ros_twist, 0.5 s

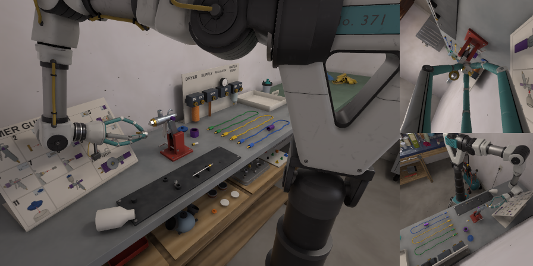R -182 -596 148, -82 44 -37, -43 -90 -10, 21, tips 0 -16 198, 15 9 199, -15 8 199. Base. Camera 409 -103 530, -82 -34 -46, -37 93 -2

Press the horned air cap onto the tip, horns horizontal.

twist: {linear: {x: 0.018, y: 0.016, z: 0.049}, angular: {x: 0.42, y: 0.43, z: 0.07}}
gripper: {position: 0.006}
thumb: {thumb_x: 0.000, thumb_y: -0.017, thumb_z: 0.007}
index: {index_x: 0.017, index_y: 0.009, index_z: 0.011}
middle: {middle_x: -0.019, middle_y: 0.012, middle_z: 0.011}
cmd_vel: {linear: {x: 0.000, y: 0.000}, angular: {z: 0.000}}
